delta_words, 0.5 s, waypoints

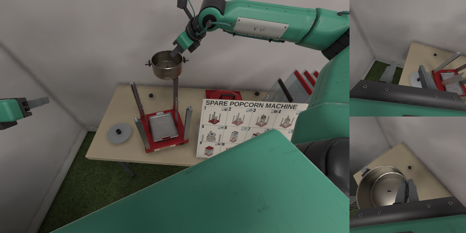R -2 311 550, -52 78 34, 54 -1 84, 5. L -425 308 280, -6 57 82, 100 0 7, 54. Base. Head -24 54. Camera 678, 0 81 59, 100 0 0

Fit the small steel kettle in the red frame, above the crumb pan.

R left 35 down 53 near 90 ccw 7 close 5 L right 0 B500500500
